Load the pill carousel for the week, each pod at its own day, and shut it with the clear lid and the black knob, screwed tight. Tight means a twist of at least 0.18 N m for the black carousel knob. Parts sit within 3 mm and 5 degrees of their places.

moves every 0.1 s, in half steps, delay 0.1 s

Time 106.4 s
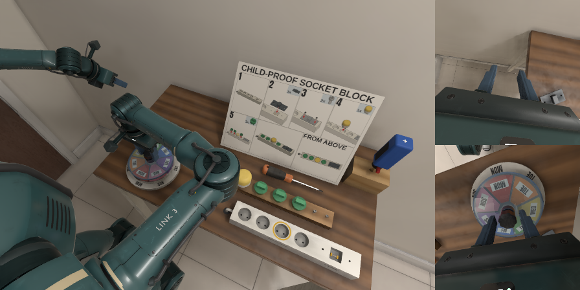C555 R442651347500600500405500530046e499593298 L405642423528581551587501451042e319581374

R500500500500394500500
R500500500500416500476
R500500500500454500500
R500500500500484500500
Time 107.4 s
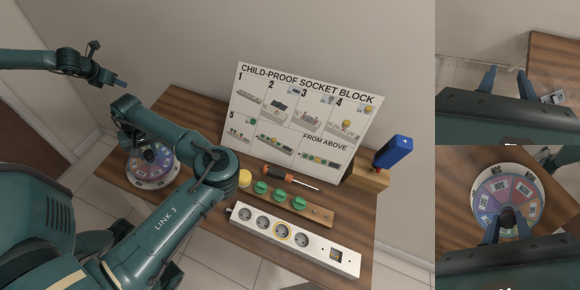C555 R442651347500600500408500461031e499592298 L405642423528581551587501451042e319581374

R501500502500588500500e502514496
R501500502500606500500
R503500500500608500500
R503500500500606500500
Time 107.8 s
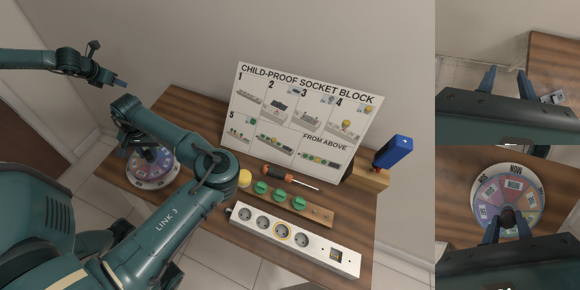C555 R442651347500600500402500520031e499594297 L405642423528581551587501451042e319581374

R503500500500608500500
R501500502500606500500
R501500502500606500500
R501500502500606500500
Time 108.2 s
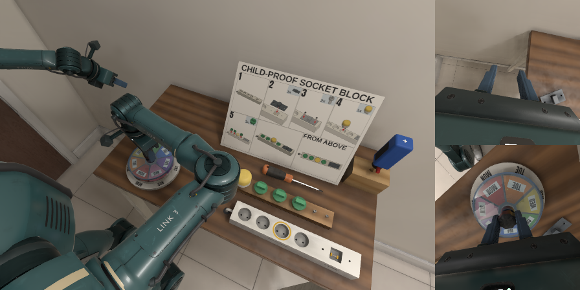C555 R442651347500600500445500584031e499596297 L405642422528581551587501451042e319581374

R501500502500608500500
R503500500499606498500
R501500502499608498500
R500500500499608498500
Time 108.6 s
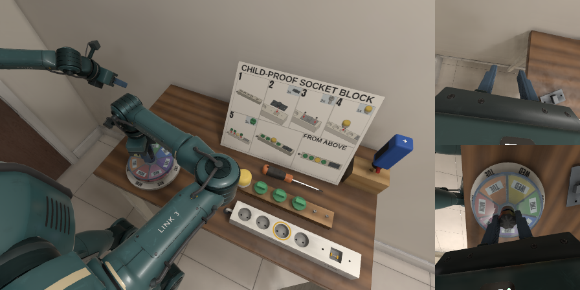C555 R442651347499600500511500599031e499597297 L405642423528581551587501451042e319581374

R500500500500606500500
R500500500500606500500
R500500500500606500500
R500500500500606500500
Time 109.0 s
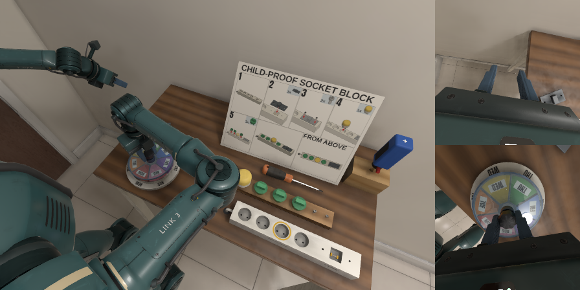C555 R442651347500600500579500562031e498599297 L405642423528581551587501451042e319581374

R500500500499606498500
R500500500499606498500
R500500500500608500500
R500500500502606499500
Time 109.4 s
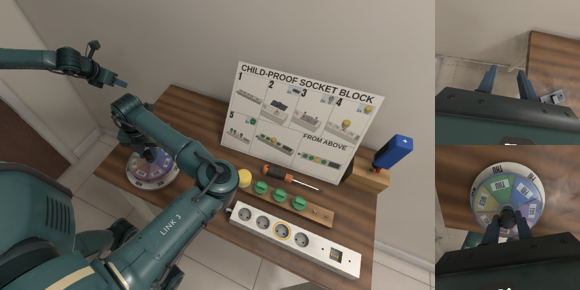C555 R442652347499600500598501479031e498603296 L405642423528581551587501451042e319581374

R500500500499606498500
R500500500499606498500
R500500500499606498500
R500500500499606498500
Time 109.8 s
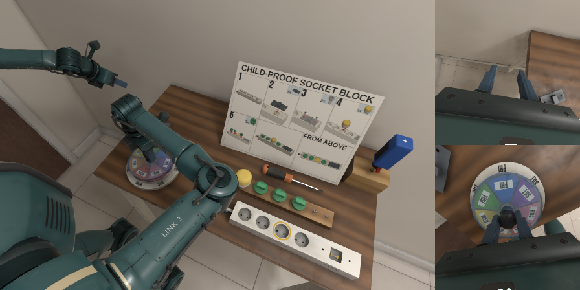C555 R442652347499600500553500416031e497606296 L405642423528581551587501451042e319581374

R498500501499606498500
R498500501499606498500
R498500501500600500500
R498500501500564500500
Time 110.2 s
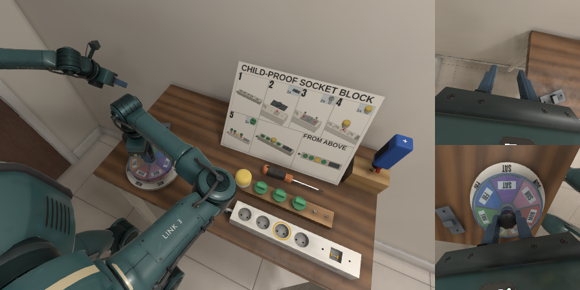C555 R442652347500600500479500402031e496609295 L405642422528581551587501451042e319581374

hold
R498500501500504500500
hold
hold
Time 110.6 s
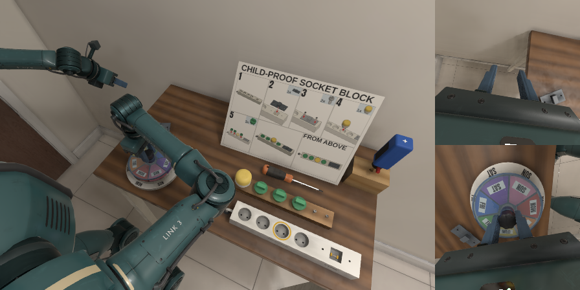C555 R442652347500600500461500408031e496610295 L405642423528581551587501451042e319581374

R498500501500498500515
hold
hold
hold
